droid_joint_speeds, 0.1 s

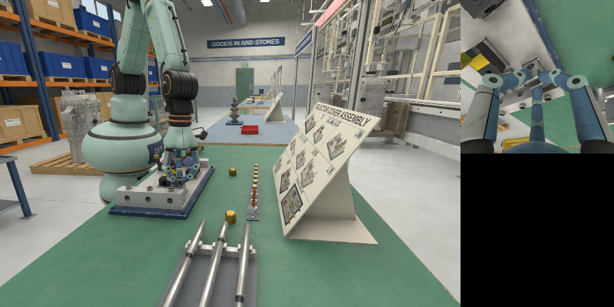R joints 43 37 109 -2 28 19, 323 -347 875, -4 -8 -100, 51 -86 4, 16, tips 0 -18 146, 10 5 143, -16 9 147. Torso joints 305. Base. Camera 543 -886 1120, -14 95 -29, 99 14 -2

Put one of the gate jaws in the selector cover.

[-0.09, -0.04, 0.18, -0.39, -0.29, 0.46, 0.99, 0.000, 0.000, 0.000, 0.000, 0.000, 0.000, 0.000, 0.000, 0.000, 0.000, 0.000, 0.000, 0.00]
